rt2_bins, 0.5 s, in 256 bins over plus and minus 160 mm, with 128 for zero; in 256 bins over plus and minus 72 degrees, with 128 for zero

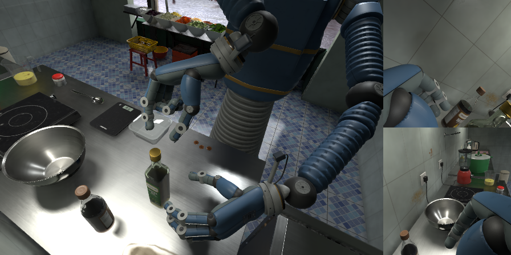R 879 -98 350, 53 0 -85, 1 -100 0, 29, tips 27 36 198, 27 113 200, 11 70 120, -19 64 107. L 930 6 175, -6 -94 -34, -100 7 0, 95, tips 27 -15 198, 37 -135 200, 7 -135 200, -22 -136 194. Camera 1167 118 708, -64 -30 -71, -48 88 7

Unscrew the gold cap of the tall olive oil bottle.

0 135 128 117 128 128 128 206 128 128 128 128 128 128 128 128 128 128 128 128 125 106 122 128 128 128 97 128 128 128 128 128 128 128 128 128 128 128 128
